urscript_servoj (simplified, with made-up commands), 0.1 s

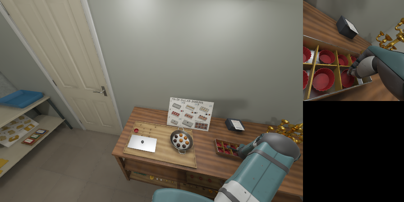R joints 42 63 93 -23 0, 553 -421 41, 14 -12 -98, 73 -66 18, 0, tips 15 39 125, 17 52 126, 6 44 67. Torso joints 747. Base. Camera 24 191 890, 76 16 -63, 21 -98 0
servoj([0.7293, 1.0948, 1.6234, -0.4077, 0.0026])
rq_move(255)
set_thumb([0.015, 0.039, 0.125])
set_index([0.017, 0.052, 0.126])
set_middle([0.006, 0.044, 0.067])
set_torso([0.747])
set_base([0.000, 0.000, 0.0000])

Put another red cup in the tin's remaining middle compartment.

set_thumb([0.015, 0.034, 0.124])
set_index([0.016, 0.057, 0.126])
set_base([0.000, 0.000, 0.0004])
